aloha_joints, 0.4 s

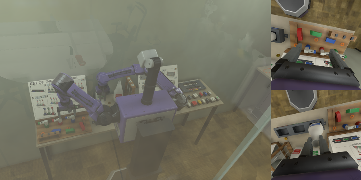R joints 112 -17 67 72 -34 -85 102, 411 174 242, 0 0 -100, -3 100 0, 25. L joints 161 41 -22 119 -40 -41 19, 374 442 172, 0 0 -100, -3 100 0, 94. Torso joints 824. Base. Camera -716 455 1361, 68 -33 -65, -34 -93 12
[2.810, 0.708, -0.391, 2.082, -0.694, -0.713, 0.325, 1.00, 1.962, -0.293, 1.176, 1.251, -0.598, -1.481, 1.773, 0.27, 0.824, 0.000, 0.000, 0.000]

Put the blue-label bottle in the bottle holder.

[2.810, 0.708, -0.390, 2.081, -0.693, -0.714, 0.325, 1.00, 1.928, -0.303, 1.156, 1.247, -0.633, -1.450, 1.767, 0.00, 0.823, 0.000, 0.000, 0.000]
